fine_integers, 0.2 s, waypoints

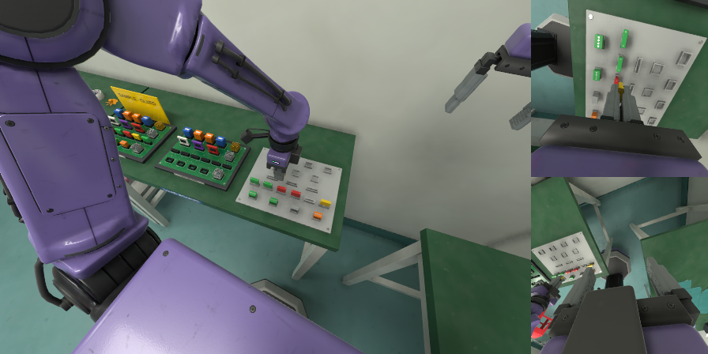R 571 -187 320, 0 0 -100, 0 -100 0, 94. L 426 147 92, 0 -1 -100, 99 12 0, 8. Camera 115 33 542, 51 27 -82, 46 -89 0
57068,-18658,32027,-31414,0,2,9400,42608,14728,9165,20795,23458,-14,787

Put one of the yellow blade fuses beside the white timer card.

57040,-18693,32032,-31416,1,-5,9400,42168,21282,9093,20825,23511,69,0
